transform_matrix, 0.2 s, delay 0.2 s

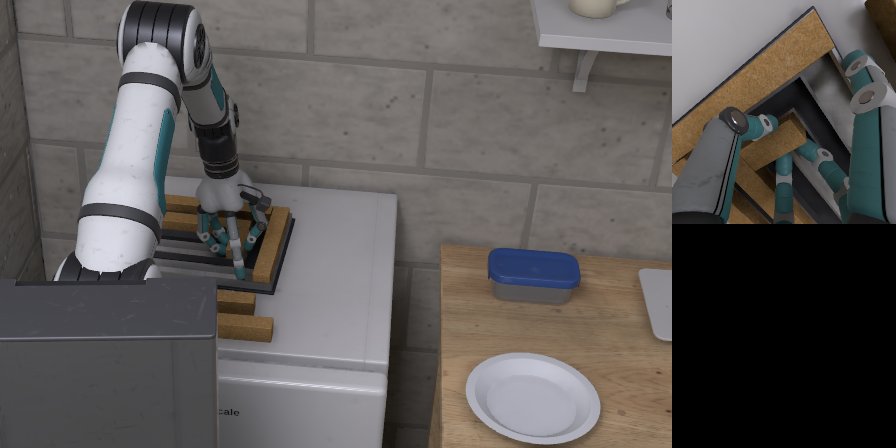R 640 -147 885, -2 -13 -99, 20 97 -13, 28, tips 0 -24 147, 89 -29 145, 13 17 146, -13 17 146, -89 -29 145. Base. Camera -1001 -148 2016, 83 -9 -55, -8 -100 5
matrix: -0.980 0.198 -0.020 0.640 0.199 0.971 -0.130 -0.147 -0.006 -0.131 -0.991 0.885; gripper: 0.028; thumb: 0.000 -0.024 0.147; index: 0.089 -0.029 0.145; middle: 0.013 0.017 0.146; ring: -0.013 0.017 0.146; little: -0.089 -0.029 0.145
base: 0.000 0.000 0.000

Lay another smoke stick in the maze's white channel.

matrix: -0.980 0.197 -0.021 0.640 0.198 0.971 -0.131 -0.147 -0.006 -0.132 -0.991 0.885; gripper: 0.039; thumb: 0.000 -0.030 0.146; index: 0.093 -0.030 0.143; middle: 0.018 0.022 0.146; ring: -0.017 0.023 0.146; little: -0.093 -0.031 0.143
